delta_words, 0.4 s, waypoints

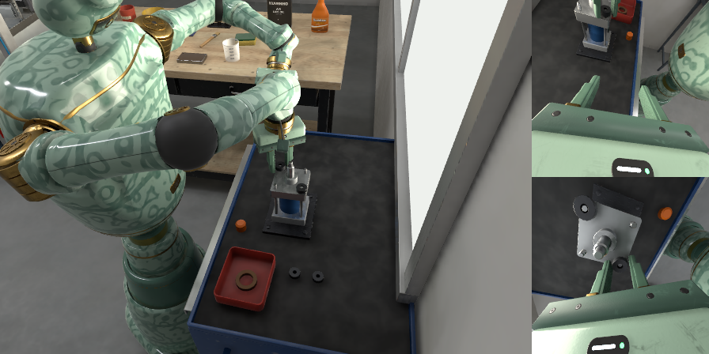R 1 653 688, -1 100 0, -95 0 -30, 30. L -17 643 887, -18 64 -75, -97 -1 22, 70. Base. Camera 795, -4 71 70, 100 5 0

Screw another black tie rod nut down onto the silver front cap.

R right 0 ccw 57 L right 0 B500500500
